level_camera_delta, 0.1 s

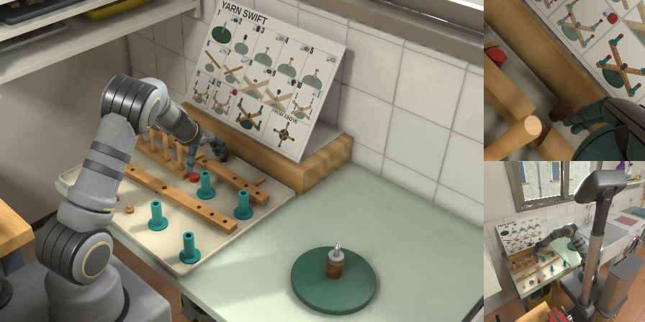R -96 939 1223, 0 100 0, 71 0 70, 81, tips 13 -8 104, 18 87 105, 3 88 105. Base. Camera 991, 0 61 79, 100 0 0

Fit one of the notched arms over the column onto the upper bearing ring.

R500520500500500500490t500508501i500495501m500495500 B500500500
